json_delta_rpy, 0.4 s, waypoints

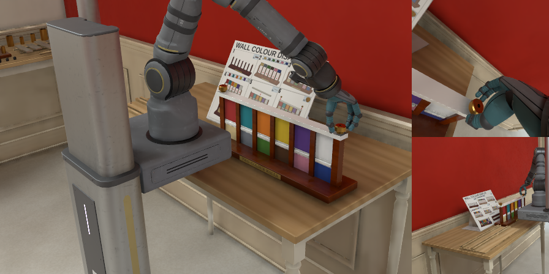R 340 -318 969, -1 0 -100, 95 -32 -1, 36, tips 13 15 104, 20 64 105, 5 64 105. Base. Camera -606 -1000 1461, 56 72 -41, 78 -63 -5

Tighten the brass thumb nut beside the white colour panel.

{"arm": {"position": {"x": -0.5, "y": -1.0, "z": 0.0}, "rotation": {"roll": 0.2, "pitch": -0.6, "yaw": 57.4}, "grip": 0.45, "thumb": {"thumb_x": 0.1, "thumb_y": 0.3, "thumb_z": 0.0}, "index": {"index_x": 0.0, "index_y": 0.7, "index_z": 0.0}, "middle": {"middle_x": -0.1, "middle_y": 0.6, "middle_z": 0.0}}, "base": {"forward": 0.0, "left": -0.1, "turn_left": 0.0}}
